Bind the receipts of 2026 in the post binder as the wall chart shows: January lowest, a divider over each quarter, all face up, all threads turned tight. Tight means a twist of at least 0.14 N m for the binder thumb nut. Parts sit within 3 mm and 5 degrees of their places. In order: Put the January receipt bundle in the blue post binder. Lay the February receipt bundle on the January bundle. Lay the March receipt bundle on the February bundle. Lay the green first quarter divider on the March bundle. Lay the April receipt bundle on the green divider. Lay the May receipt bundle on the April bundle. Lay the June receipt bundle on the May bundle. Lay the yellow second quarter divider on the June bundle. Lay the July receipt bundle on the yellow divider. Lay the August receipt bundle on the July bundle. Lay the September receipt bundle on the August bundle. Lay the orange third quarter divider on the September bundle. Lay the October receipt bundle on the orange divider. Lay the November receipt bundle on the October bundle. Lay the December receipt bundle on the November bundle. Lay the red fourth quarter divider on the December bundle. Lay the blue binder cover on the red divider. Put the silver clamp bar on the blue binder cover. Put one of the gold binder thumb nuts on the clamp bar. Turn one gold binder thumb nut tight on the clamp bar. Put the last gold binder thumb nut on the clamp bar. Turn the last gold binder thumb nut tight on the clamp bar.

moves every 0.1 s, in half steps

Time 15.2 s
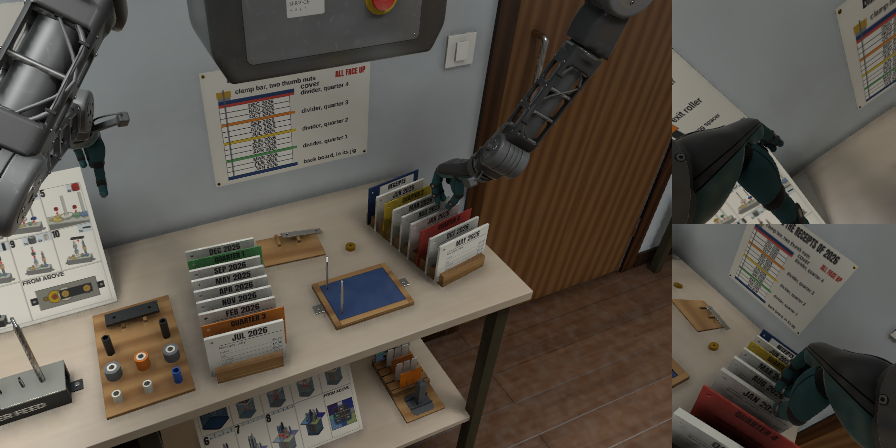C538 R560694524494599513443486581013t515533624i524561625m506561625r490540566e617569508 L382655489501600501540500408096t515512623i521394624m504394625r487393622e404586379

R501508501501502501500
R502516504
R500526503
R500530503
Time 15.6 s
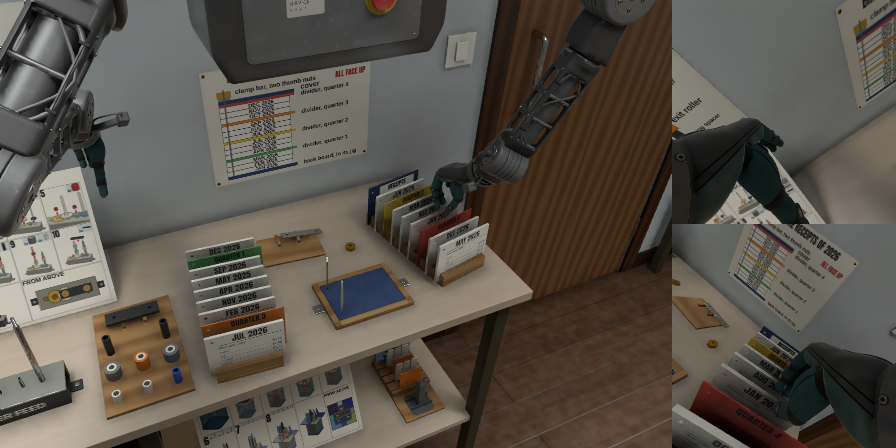C538 R560698525494599514444485582013t515533624i524561625m506561625r490540566e616572507 L382655489501600501540500408096t515512623i521394624m504394625r487393622e404586379

R500526500
R500520497
R501512499
R500508500
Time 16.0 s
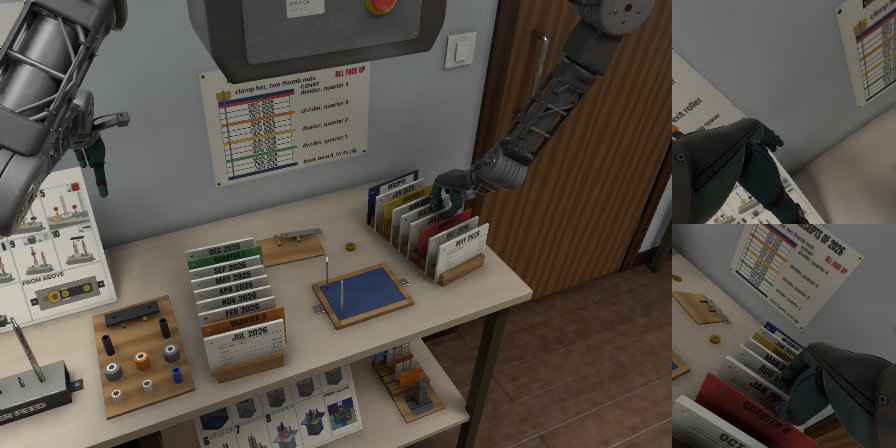C538 R560701525494599514444485582013t515533624i524561625m506561625r490540566e615576504 L382655489501600501540500408096t515512623i521394624m504394625r487393622e404586379

hold
R500502500
hold
Rt500504500i500496500m500496500
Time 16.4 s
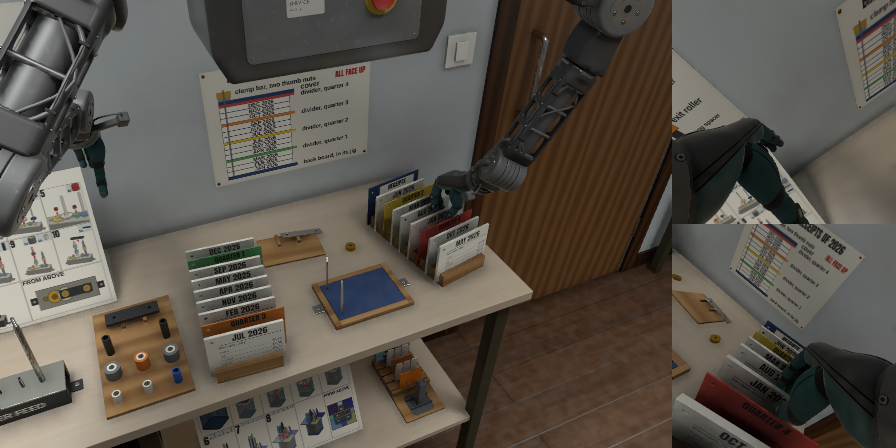C538 R560702525494599514444485582013t515533624i524561625m506560625r490540566e614576504 L382655489501600501540500408096t515512623i521394624m504394625r487393622e404586379

hold
Rt500504500i500496500
Rt500504500i500496500m500496500
Rt500504500i500496500m500496500
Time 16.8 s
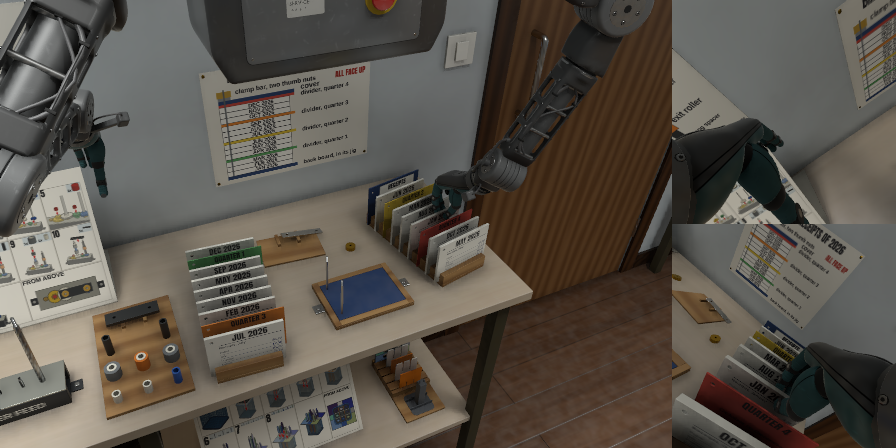C538 R560702525494599514444485582004t515537624i524556625m506556625r490540566e614576504 L382655489501600501540500408096t515512623i521394624m504394625r487393622e404586379

Rt500499500i500495500m500501500
Rt501507497i499497498m500498498r500500499
Rt502516494i498494497m500494497r500500497
Rt502524490i497491495m499490495
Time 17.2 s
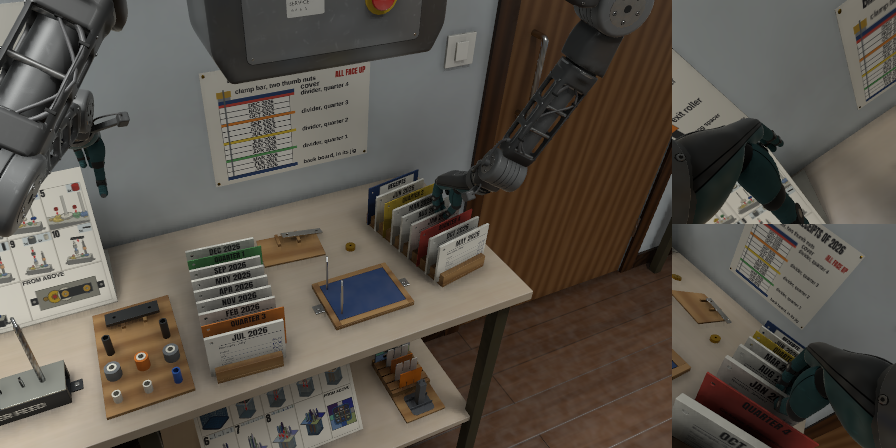C538 R560702525494599514444485582002t515539624i524555625m506555624r490540564e614576504 L382655489501600501540500408096t515512623i521394624m504394625r487393622e404586379

Rt502521491r500500497
Ri498490496r500500497
Rt503520492
Rr500500497
Rr500501497
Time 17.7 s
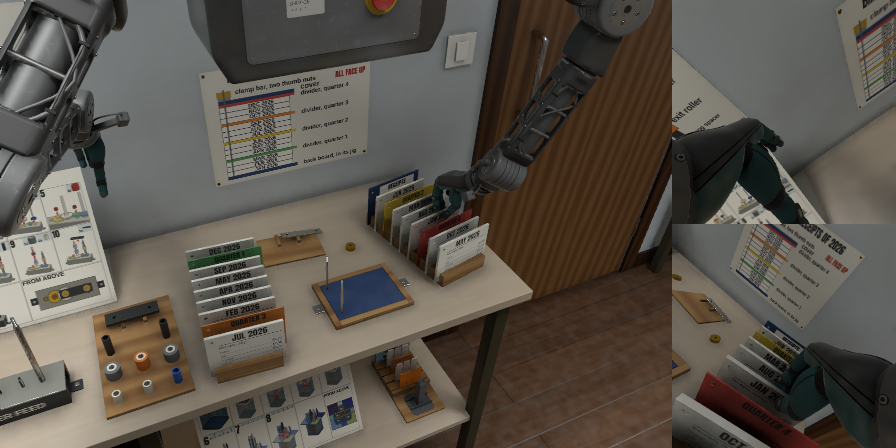C538 R560702525494599514444485582001t515539624i523555625m505555624r490540560e614576504 L382655489501600501540500408096t515512623i521394624m504394625r487393622e404586379

hold
R500496500r500501497
R500478500
R501454501
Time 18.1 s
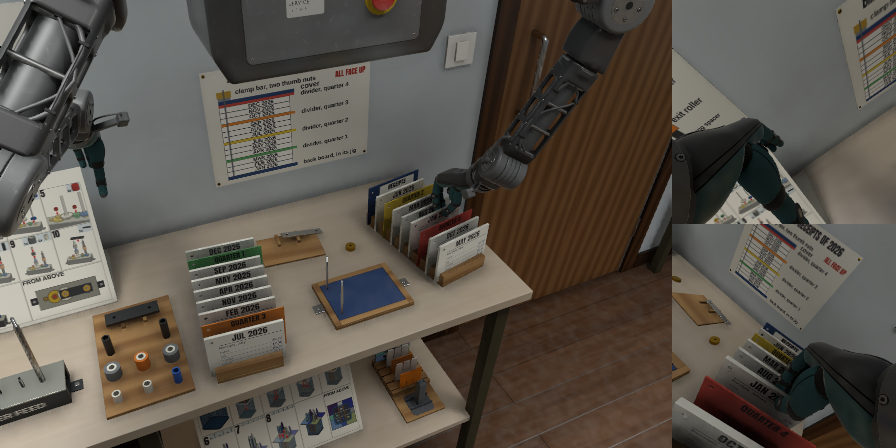C538 R560700525494599514444485582001t515539624i523555625m505555624r490541557e615575505 L381655489501600500540500408096t515512623i521394624m504394625r487393622e404586379

R501420501t502520492r500501499
R500396500
R500382500
R497390500499502499500
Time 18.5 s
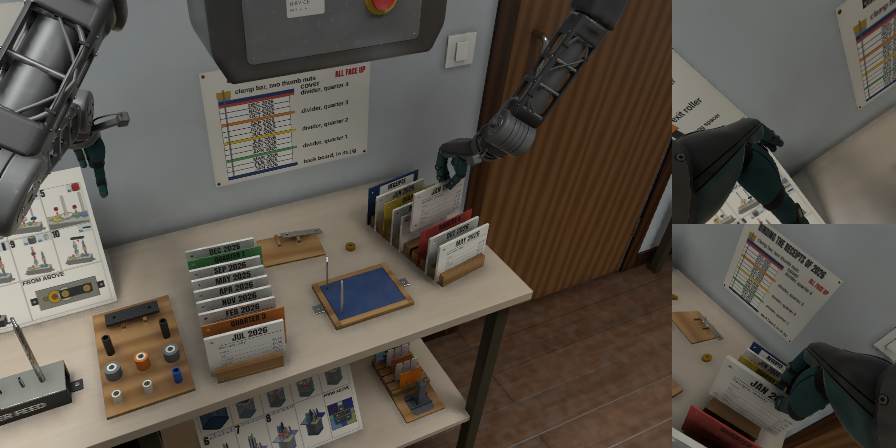C538 R560678525494599514444485582001t515539624i523555625m505555624r490542556e618558515 L382655489501600501540500408096t515512623i521394624m504394625r487393622e404586379

R481426493488504492500
R463466484476506485500
R450492477468506481500
R446500476466506481500
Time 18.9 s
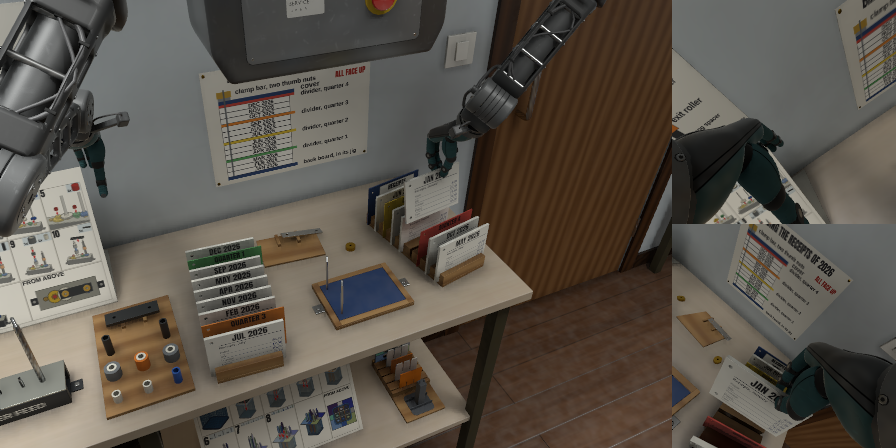C538 R554671521503600500447502585001t515539624i523555625m505555624r490542556e617551522 L381655489501600501540500408096t515512623i521394624m504394625r487393622e404586379

R446504476464508480500
R447506477464508480500
R447506477464506480500
R447508477466506478500
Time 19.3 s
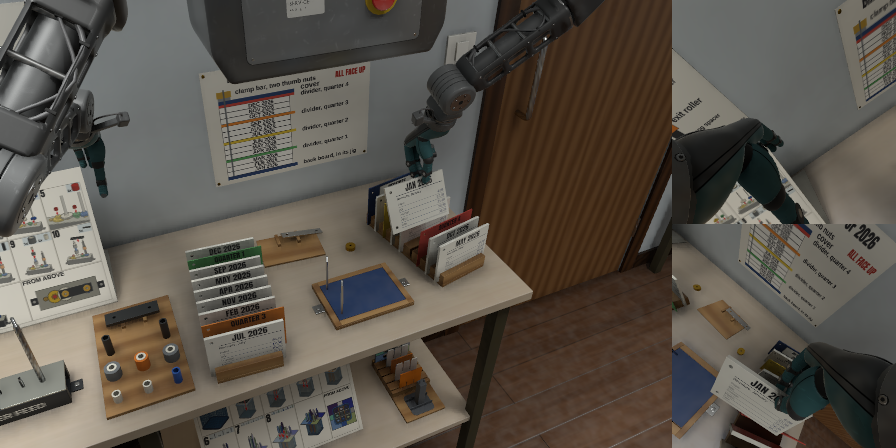C538 R543673515518594472455533583001t515539624i523555625m505555624r490542556e617560518 L382655489501600501540500408096t515512623i521394624m504394625r487393622e404586379

R449510476466506478500e478586479
R450514474463506478500
R454516478463506478500
R454518478464508477500
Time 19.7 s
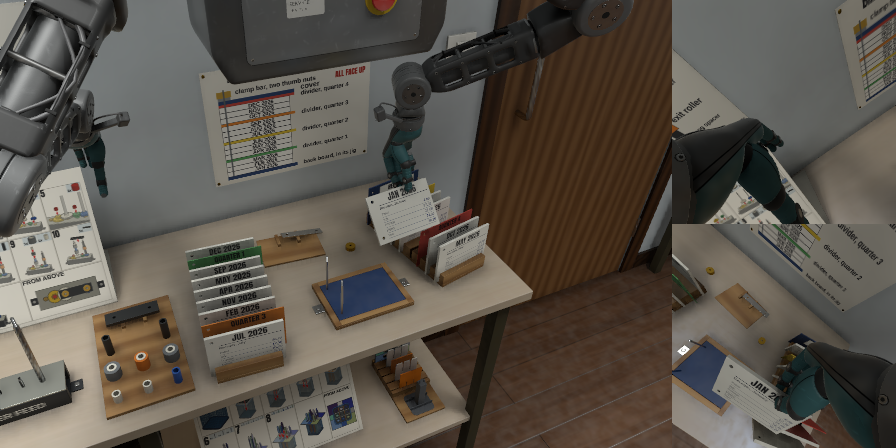C538 R534675509530580449466559573001t515539624i523555625m505555624r490542556e611578514 L382655489501600501540500408096t515512623i521394624m504394625r487393622e404586379

R456520480466508478500
R456522480466506478500
R460526481466506478500
R460528481466508478500
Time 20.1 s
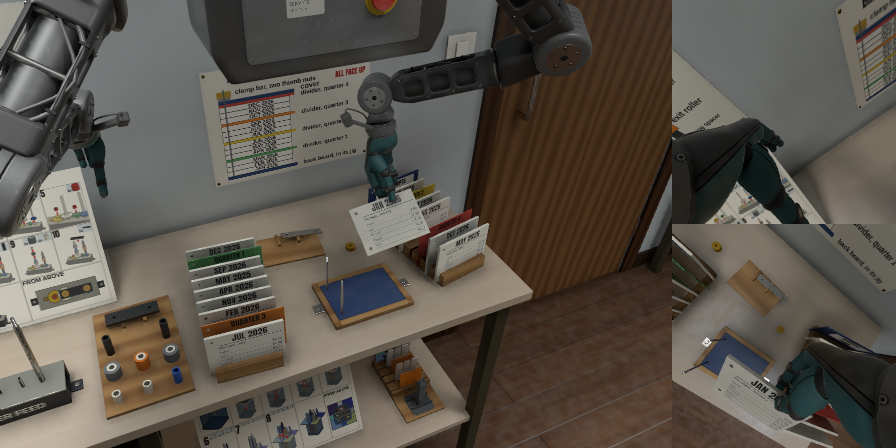C538 R526678505537563432478577559001t515539624i523555625m505555624r490542556e599596512 L382655489501600500540500408096t515512623i521394624m504394625r487393622e404586379

R461532483466508478500
R463532484466506478500
R463534484466506478500
R464534482466508478500
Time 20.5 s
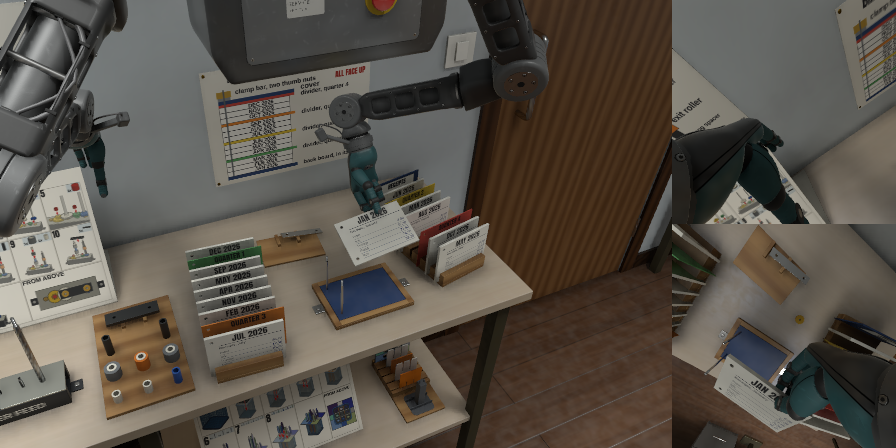C538 R518685500541534416496593536001t515539624i523555625m505555624r490542556e583609512 L382655489501600500540500408096t515512623i521394624m504394625r487393622e404586379

R466536481466508478500
R467540482467506480500
R471548487474504484500
R478550488481504488500
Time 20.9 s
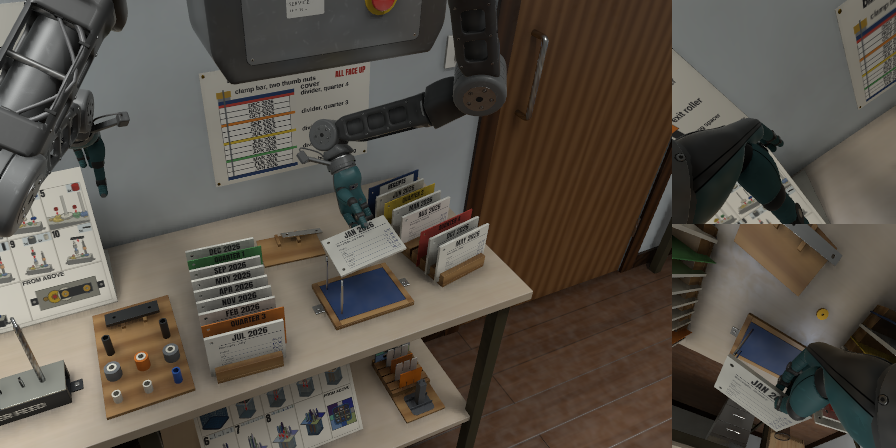C538 R511692496540510409510598515001t515539624i523555625m505555624r490542556e566616512 L381655489500600500540500408096t515512623i521394624m504394625r487393622e404586379

R490534493490504493500
R497514497
hold
hold
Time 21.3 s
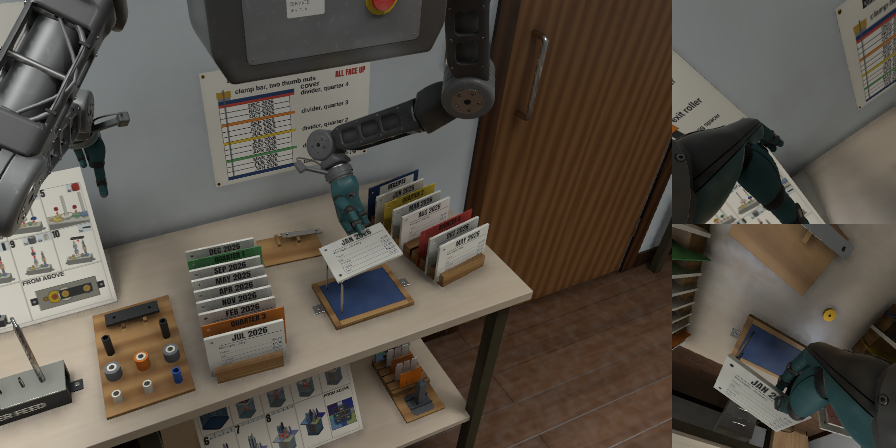C538 R510695495539506408512599512001t515539624i523555625m505555624r490542556e560618511 L382655489501600501540500408096t515512623i521394624m504394625r487393622e404586379

hold
R501502496496498499500
R503504491490496499500t501519492i498489496r500501500
R500502492490496499500
R500500497
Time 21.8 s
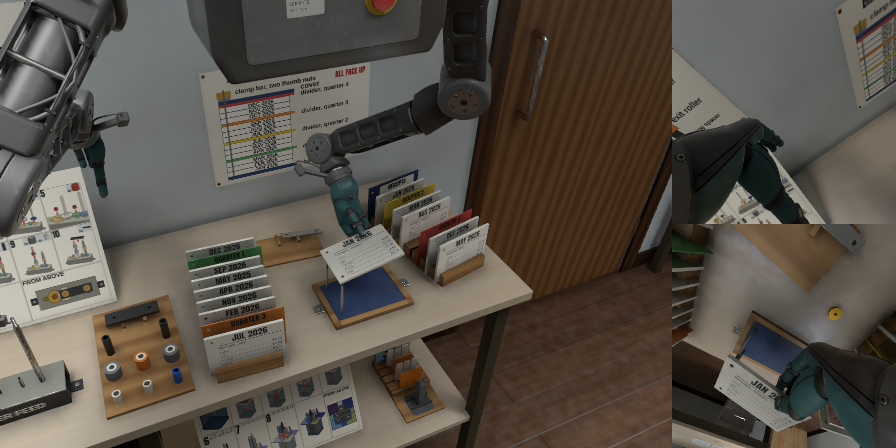C538 R511696494541502409513599507001t515539624i523555625m505555624r490543556e558618511 L381655489501600500540500408096t515512623i521394624m504394625r487393622e404586379

hold
hold
hold
R500502500500502500500
R501502499499504499500
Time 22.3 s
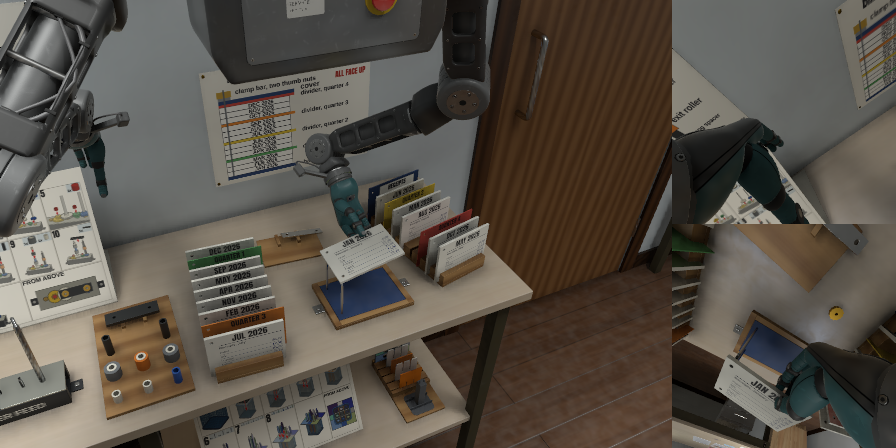C538 R511696494541501409513599507001t515539624i523555625m505555624r490543556e558618511 L381655489501600501540500408096t515512623i521394624m504394625r487393622e404586379

R501502499
R500504500
R499508501
R499512501
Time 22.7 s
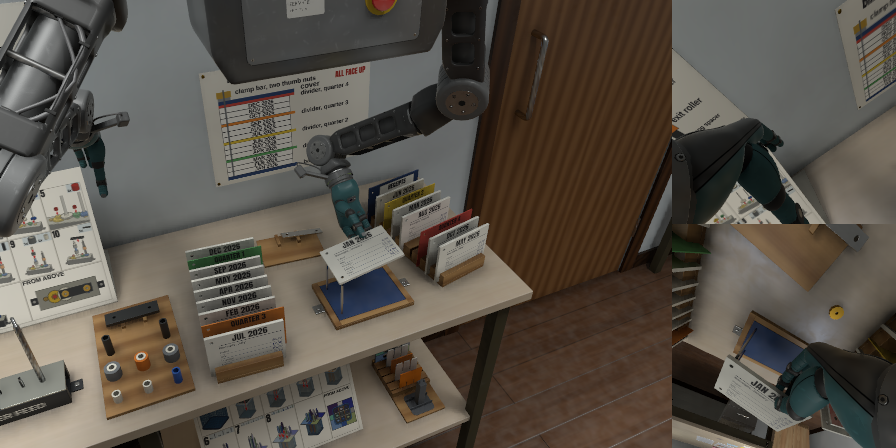C538 R511697494539500408513599506001t515539624i523555625m505555624r490543556e558619511 L382655489501600501540500408096t515512623i521394624m504394625r487393622e404586379

R500516500
R500516500
R499512501
hold
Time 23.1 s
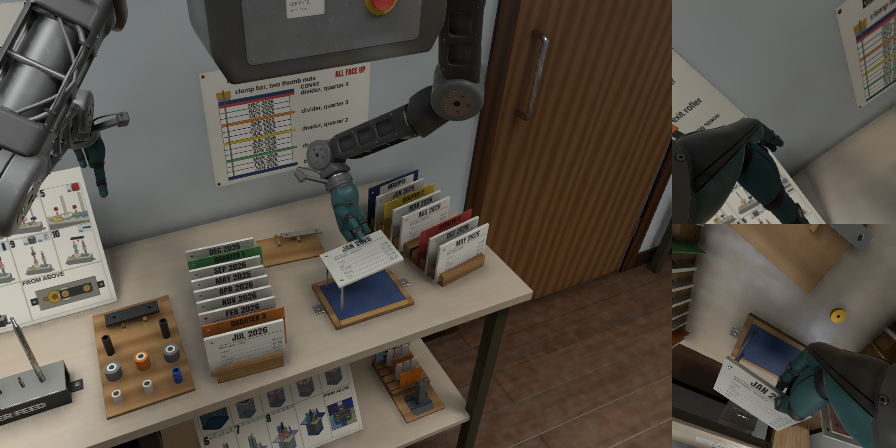C538 R510700494539500408513599506001t515539624i523555625m505555624r490543556e555619511 L382655489501600501540500408096t515512623i521394624m504394625r487393622e404586379

R501500501
hold
hold
R500500500
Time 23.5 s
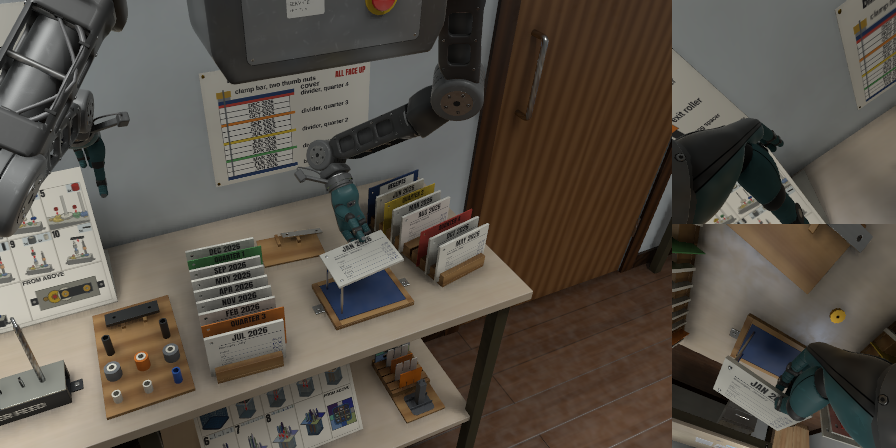C538 R511700494540500408513599506001t515539624i523555625m505555624r490543556e556619511 L382655489501600501540500408096t515512623i521394624m504394625r487393622e404586379

R500504500
R500524500
R500544500
R499554501
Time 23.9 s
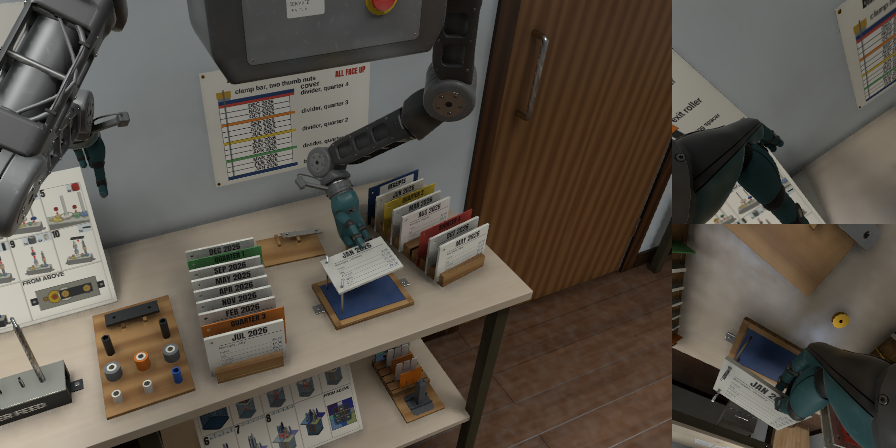C538 R511704494539500408513599506001t515539624i523554625m505555624r490543556e552619512 L382655489501600500540500408096t515512623i521394624m504394625r487393622e404586379

R499554501t500515494i498492496m500494497
R499544501t500505498i499497499m500498499
R499532501t500499500i500501500m500501500
R501518501t500497500i500503500m500503500
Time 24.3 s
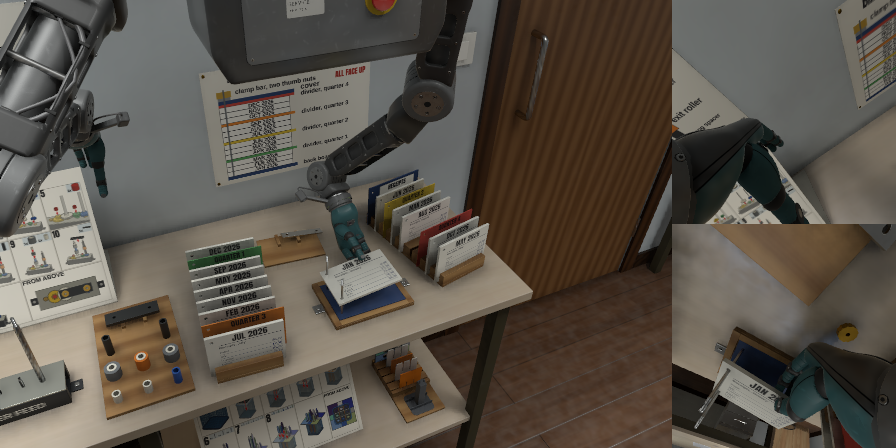C538 R510714494539500408514599505004t514537624i523555625m505556624r490543556e542620512 L382655489501600501540500408096t515512623i521394624m504394625r487393622e404586379

Rt500497500i500504500m500504500
hold
hold
hold
hold
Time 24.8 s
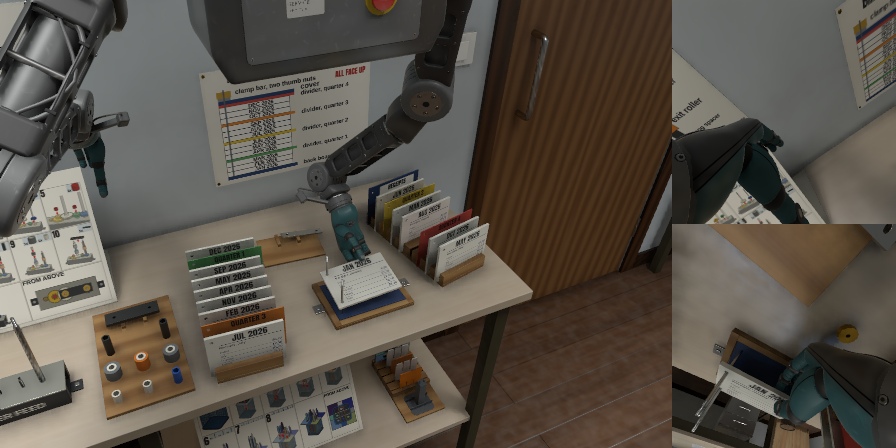C538 R511714494539500408513599506010t514535624i523559625m505560624r490543556e541620512 L382655489501600501540500408096t515512623i521394624m504394625r487393622e404586379

R496500507m500499500
R493498516
R488496524
R487494529
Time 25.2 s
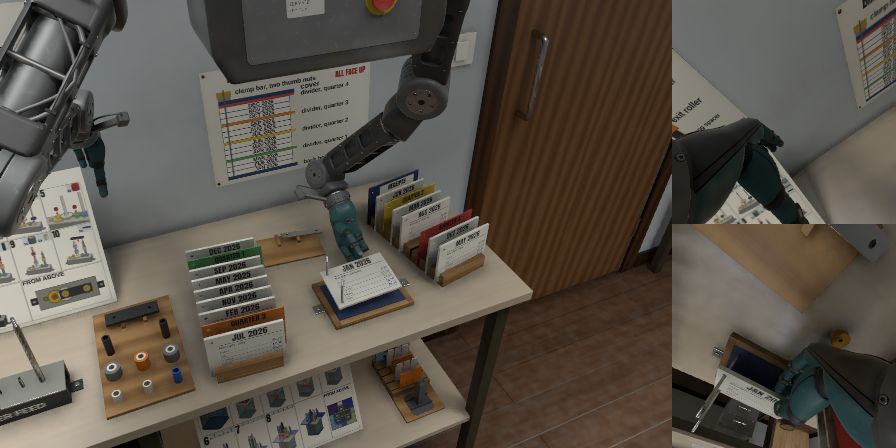C538 R509714497539500408513599506010t514535624i523559625m505560625r490543556e539619514 L382655489501600501540500408096t515512623i521394624m504394625r487393622e404586379

R485484533
R485474533i500501500m500499499
R493480521t501499500m501500500r500498504
R497492509i501501500r500499505
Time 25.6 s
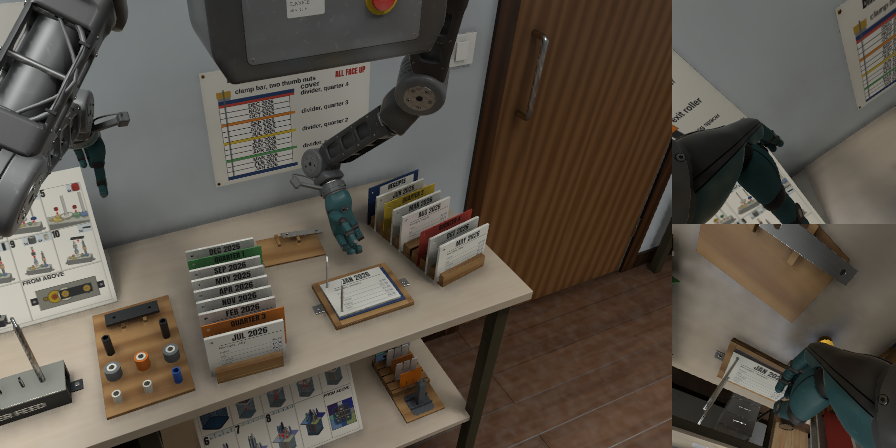C538 R507710503539500408513599506010t515534624i523560625m506559624r490542558e539619516 L382655489501600501540500408096t515512623i521394624m504394625r487393622e404586379

Rm501502501r500499505
Rr500499505
Ri500501500r500499505
R497490500506500503500t500499500r500499504
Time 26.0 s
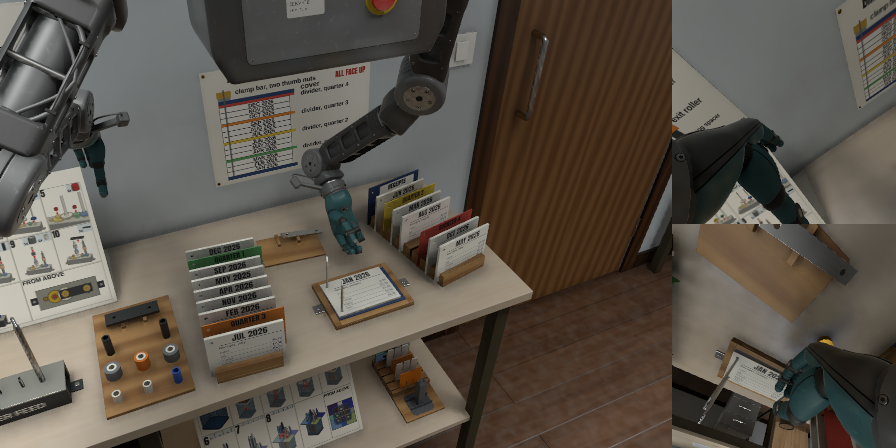C538 R507710503539500408513599506012t515534624i524560625m506560625r490541564e539619516 L381655489501600501540500408096t515512623i521394624m504394625r487393622e404586379

R497470500516500507500
R501454501523500511500e597494493
R501442501526500514500
R497434503530500515500
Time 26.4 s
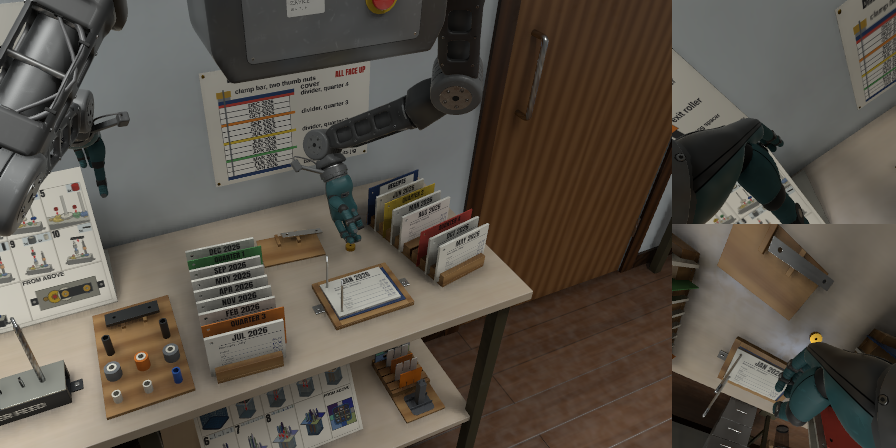C538 R507702504539516409507598520013t515533624i524561625m506560625r490541566e555618515 L382655489501600501540500408096t515512623i521394624m504394625r487393622e404585379

R494432497533500518500
R493436493534500519500
R484446482534498516500
R475456474534496511500
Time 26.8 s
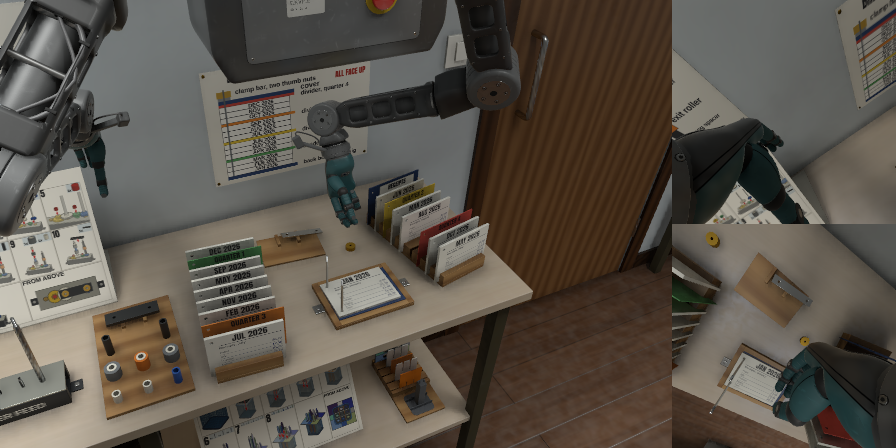C538 R504690502536546419494588547013t515533624i524561625m506560625r490541566e571614512 L382655489501600501540500408096t515512623i521394624m504394625r487393622e404586379

R464468460536496506500
R456480450537496505500
R450488439538496503500
R446492435538496503500
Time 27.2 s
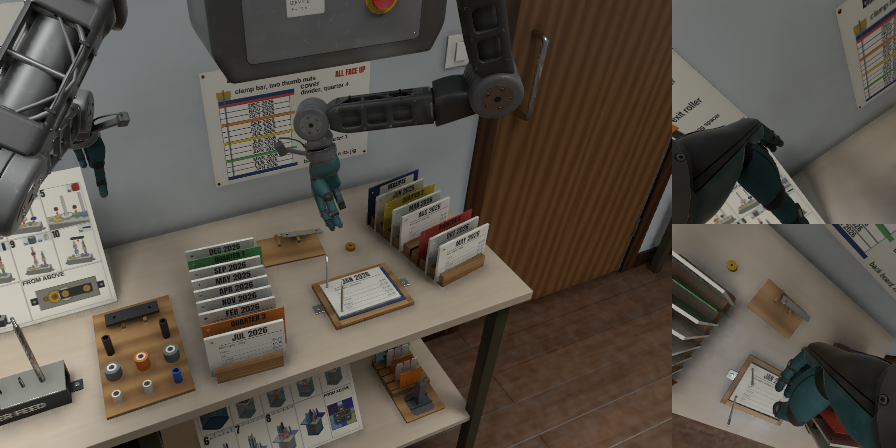C538 R497687494537564432490575565013t515533624i524561625m506560625r490541566e571615507 L382655489501600500540500408096t515512623i521394624m504394625r487393622e404586379

R445494433538496503500
R445496433538494503500
R446496432537494508500e451518464
R448496433533496515500e460514467
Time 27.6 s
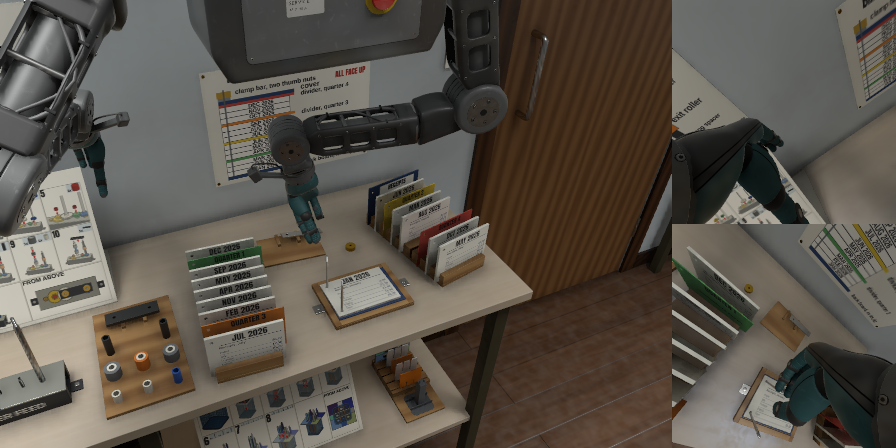C538 R484686480535582456484552584013t515533624i524561625m506560625r490541566e561620499 L381655489501600500540500408096t515512623i521394624m504394625r487393622e404586379

R449498435530496523500e471510467
R450498433527496526500e477506464
R452498435526496528500e477504464
R450498436525496529500e475504465
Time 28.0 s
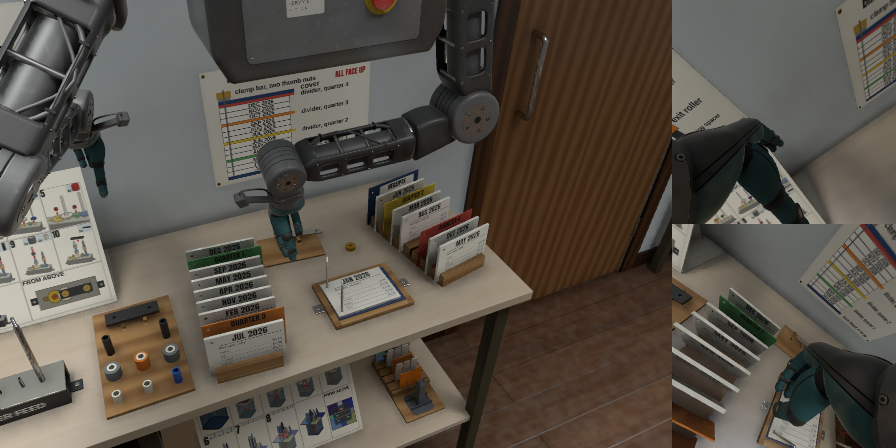C538 R473686467520594474474531592013t515533624i524561625m506560625r490541566e555621492 L381655489501600500540500408096t515512623i521394624m504394625r487393622e404586379

R452498435526496531500e472504465
R452500435526496531500
R456508439526496528500
R459520444527496523500
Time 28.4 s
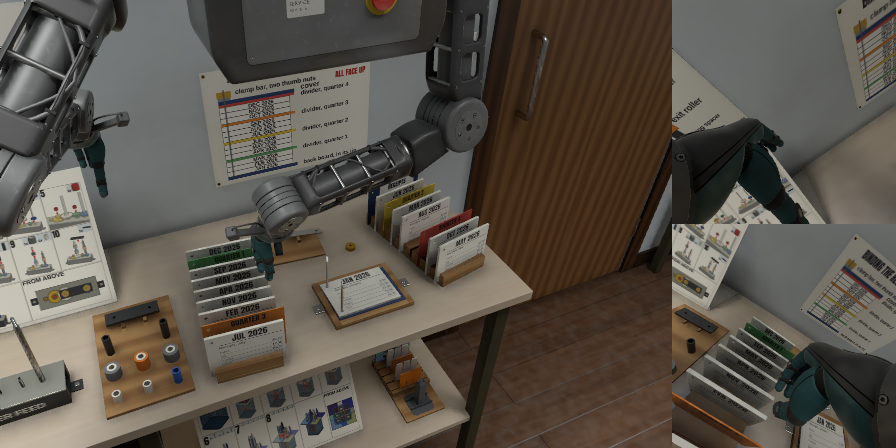C538 R464687457503599490468510594013t515533624i524561625m506560625r490541566e548622484 L382655489501600500540500408096t515512623i521394624m504394625r487393622e404586379

R462532450530498521500
R464538454530498518500
R474530469522500512500
R488514486
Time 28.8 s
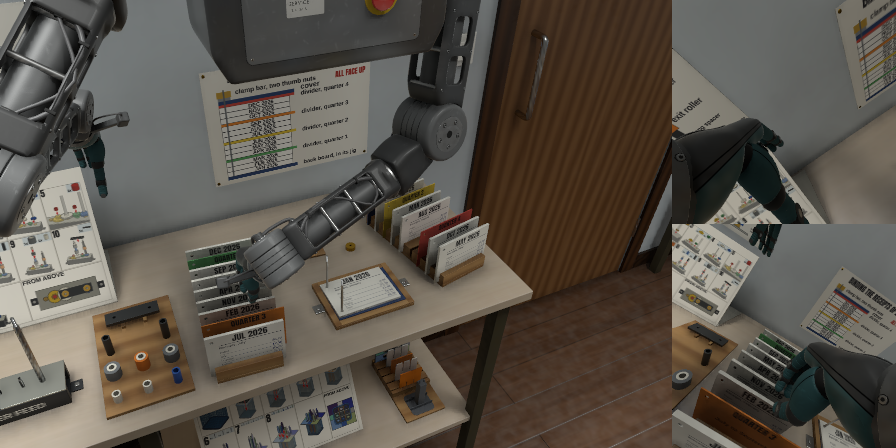C538 R456694448491599511467487594013t515533624i524561625m506560625r490541566e537620474 L381655489501600500540500408096t515512623i521394624m504394625r487393622e404586379

R499504499501500501500
R501500501
hold
R500502503
R499512504503502497500e498496487
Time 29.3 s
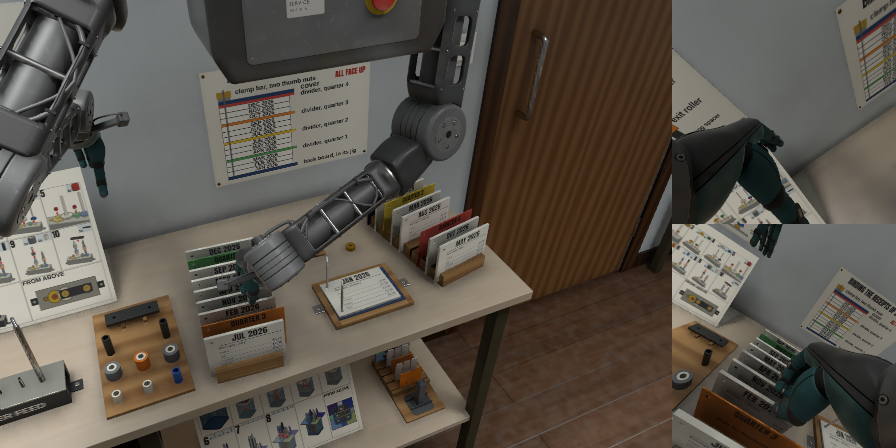C538 R456694448490599511467487593013t515533624i524561625m506560625r490541566e537620473 L382655489501600501540500408096t515512623i521394624m504394625r487393622e404586379

R497522506e495492476
R499530501e495490470
R501530501e497492475
R503526500e497496477
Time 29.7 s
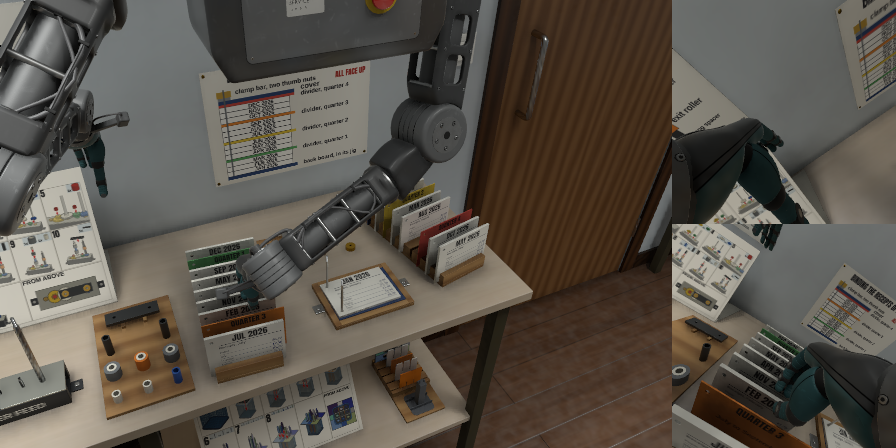C538 R456699449492599512468486594013t515533624i524561625m506560625r490541566e536618468 L381655489501600501540500408096t515512623i521394624m504394625r487393622e404585379

R500518497e497496483
R499512499e497496486
Re500496489
hold
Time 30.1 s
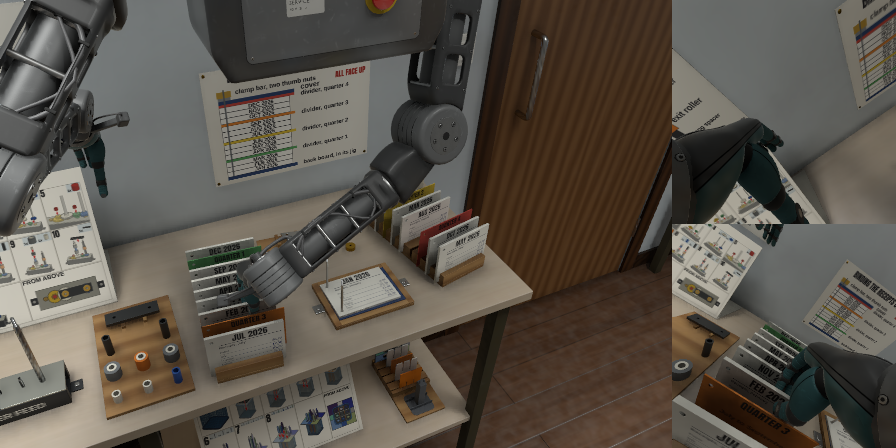C538 R456702448492599512468486594013t515533624i524561625m506559625r490541566e536617465 L382655489501600500540500408096t515512623i521394624m504394625r487393622e404585379

Rm500502501
R501502501t500501500i500499500m500500501
Rt500504500i500496500m500497501
Rm500496500
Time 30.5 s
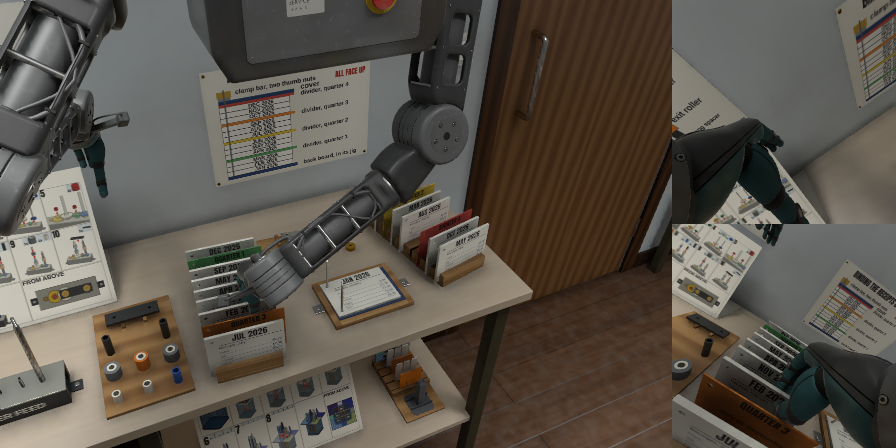C538 R456702449492599512468486594009t515535624i524559625m506558625r490541566e536617465 L382655489501600501540500408096t515512623i521394624m504394625r487393622e404585379

Rt500504500i500496500m500495500
Rt500504500i500496500m500495500
Rt500502500i500496500m501500500
Rt500499500i500495500m500501499
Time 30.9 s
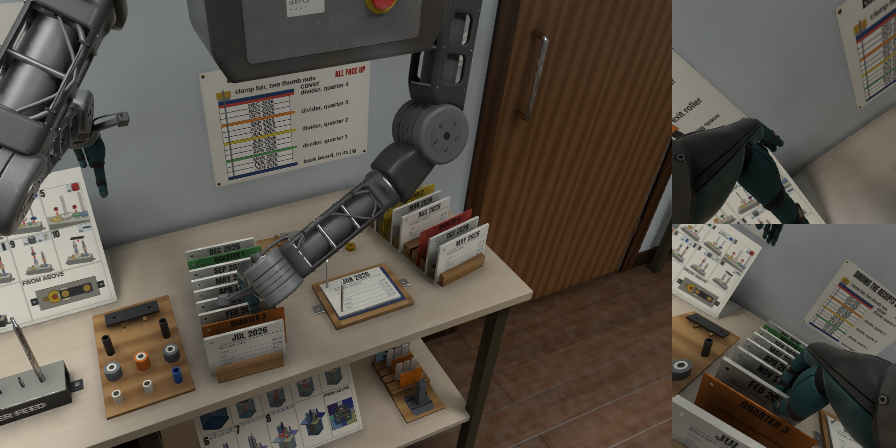C538 R456702449492599512468486594004t515536625i524555626m506555626r490541566e536617465 L382655489501600501540500408096t515512623i521394624m504394625r487393622e404585379

Rt500503499i500499500m500497499
Rt501512496i499496498m499493497r500500499
Rt502521492i498492496m499489496r500500497
Rt503524490i497490495m499489494
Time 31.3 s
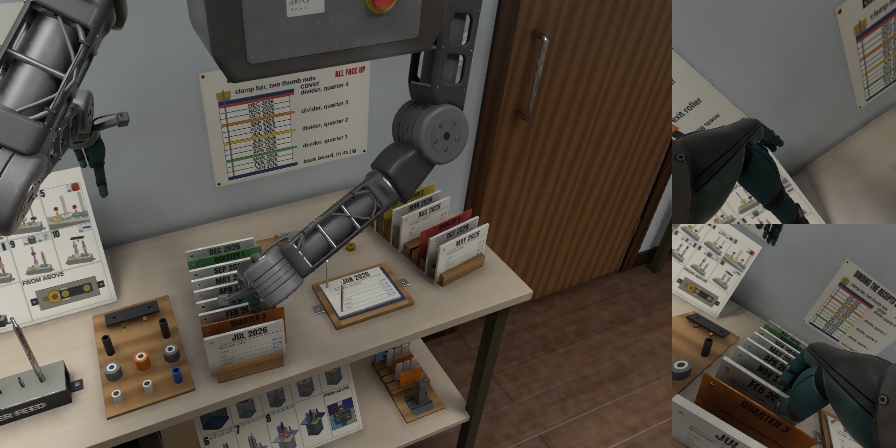C538 R457702449492599512468486594001t515538624i524554625m506554625r490541565e536617465 L382655489501600501540500408096t515512623i521394624m504394625r487393622e404585379

Rt503522491r500500497
Rm499489494r500500497
hold
Rr500500497
hold
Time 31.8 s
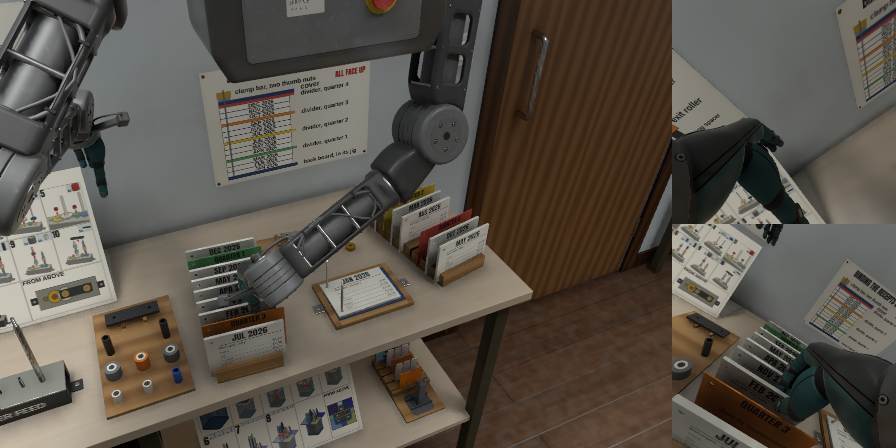C538 R456702449492599512468486594001t515538624i523554625m507553625r490541560e536617465 L382655489501600501540500408096t515512623i521394624m504394625r487393622e404585379

R500492500r500501497
R500474500
R500448500
R499416499r500501498e544498489
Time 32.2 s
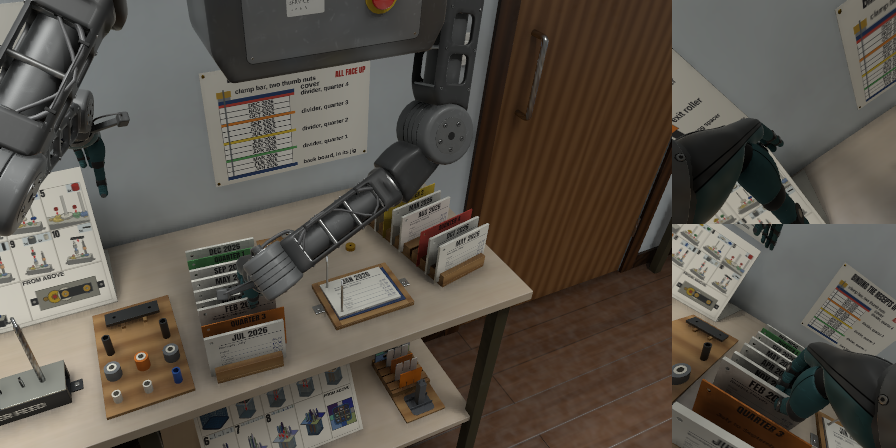C538 R456697449492599512468486594001t515538624i523554625m507553625r490542557e539618466 L382655489501600501540500408096t515512623i521394624m504394625r487393622e404585379

R500392500e549496480
R500382500
R506394508497502497500
R522432521486502492500
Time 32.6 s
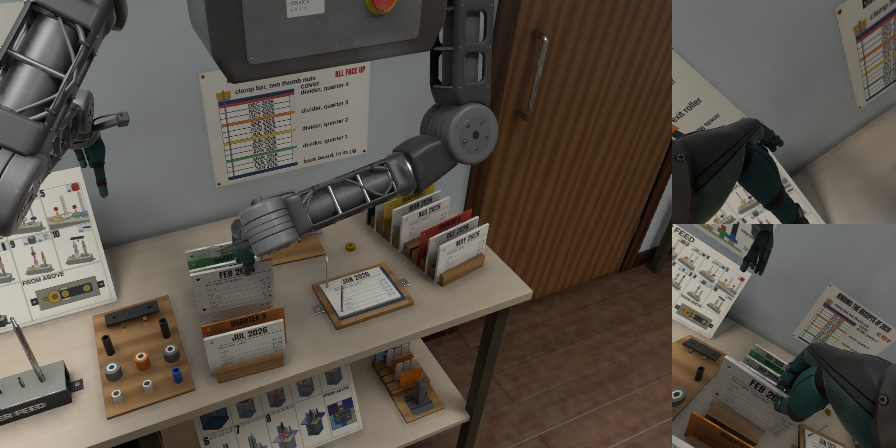C538 R457675449493599511468487594001t515538624i523554625m506553625r490542556e548617463 L382655489501600501540500408096t515512623i521394624m504394625r487393622e404586379

R539472537473502488500
R551496548466500484500
R552502550463500484500
R552504550463502484500e550498534
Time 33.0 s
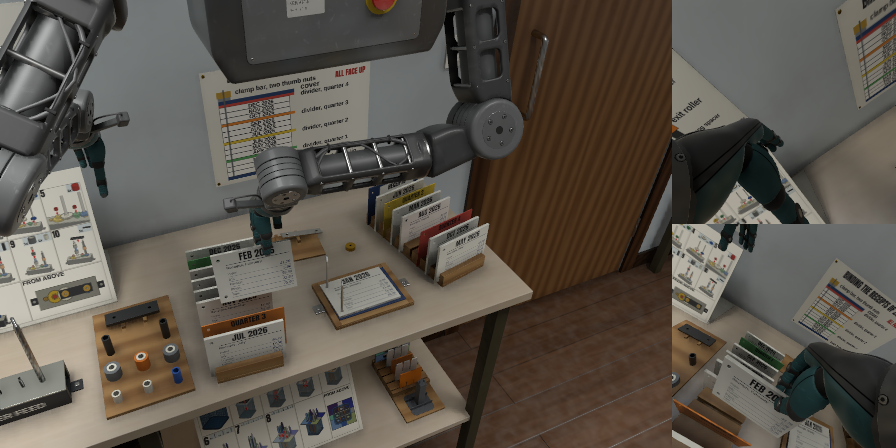C538 R465672456502600492468508594001t515538624i523554625m506553625r490542556e560616467 L382655489501600501540500408096t515512623i521394624m504394625r487393622e404586379

R551504551463502484500
R551506554464500482500
R552506550464500482500t501521491r500501500
R551508548463502484500
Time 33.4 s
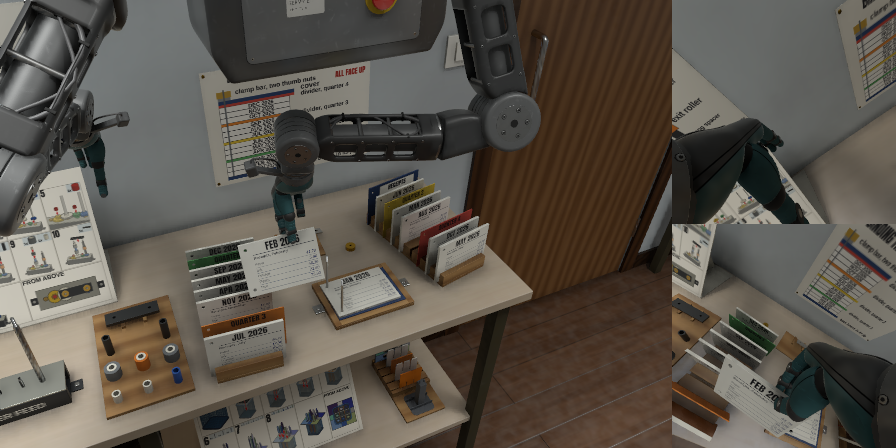C538 R477673466514592463472539588001t515538624i523554625m506553625r490543556e569615474 L382655489501600501540500408096t515512623i521394624m504394625r487393622e404586379

R551512548461502483500
R549516547461502483500
R546518544461500483500
R545522543463500481500e507504545
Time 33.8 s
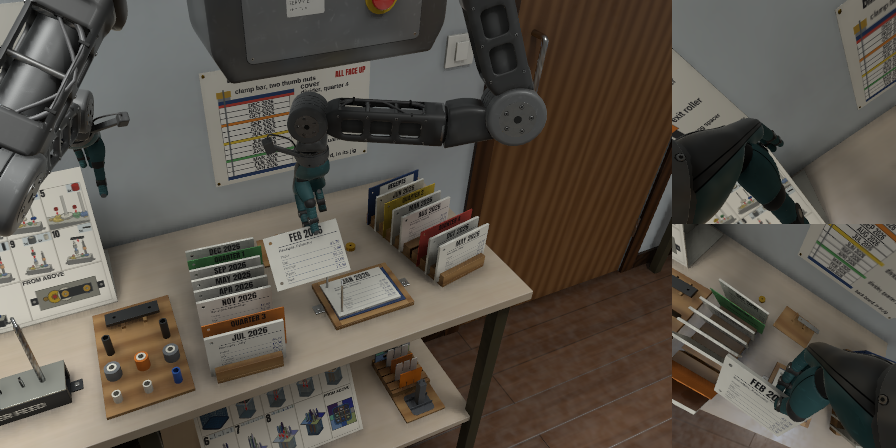C538 R486675474522579443479561576001t515538624i523554625m506553625r490543556e573615479 L382655489501600501540500408096t515512623i521394624m504394625r487393622e404586379

R542524543464500482500e501506551
R542528543464502482500e498506542
R542530537463502481500
R539534537463502481500
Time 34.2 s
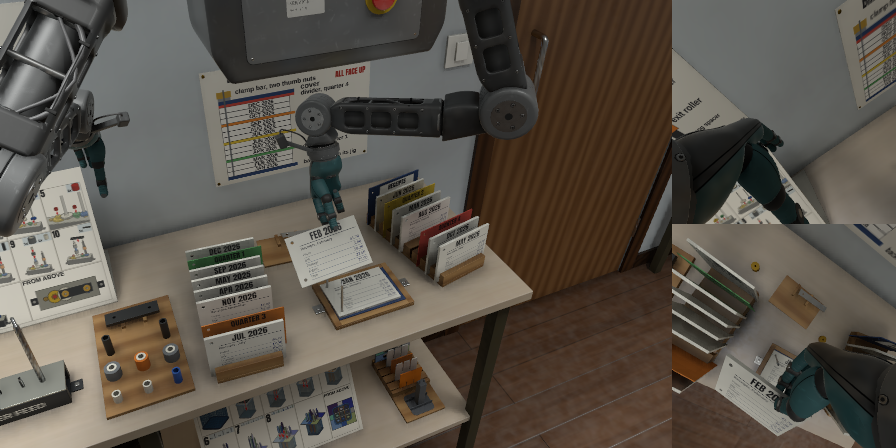C538 R497680482531555423490583555001t515538624i523554625m506553625r490543556e573616488 L382655489501600501540500408096t515512623i521394624m504394625r487393622e404586379

R538534539461502483500
R541534539461500483500
R540536536463500481500
R538538536464500482500
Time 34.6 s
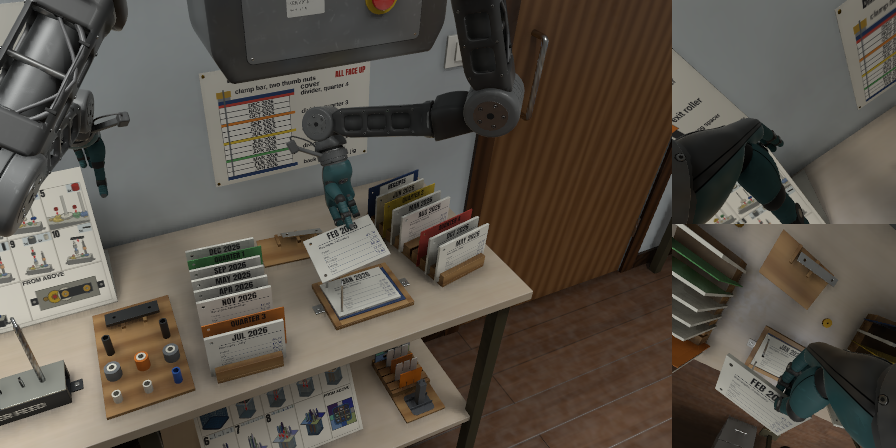C538 R505686489536528411501595531001t515538624i523554625m506553625r490543556e568618494 L382655489501600501540500408096t515512623i521394624m504394625r487393622e404586379

R533542532467502485500
R530548526474502486500
R522548518481500491500
R512530508490500496500
